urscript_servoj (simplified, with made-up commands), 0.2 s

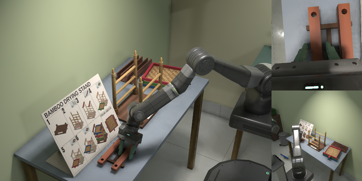R joints -50 71 47 25 43 -54, 542 583 25, 2 47 -88, 100 -4 0, 49. Torso joints 491. Base. Camera -87 1632 1253, 39 -72 -57, -88 -47 -1
servoj([-0.8730, 1.2312, 0.8207, 0.4413, 0.7429, -0.9369])
rq_move(142)
set_torso([0.491])
set_base([0.000, 0.000, 0.0000])

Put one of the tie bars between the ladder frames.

servoj([-0.8766, 1.2393, 0.8176, 0.4413, 0.7338, -0.9370])
rq_move(214)
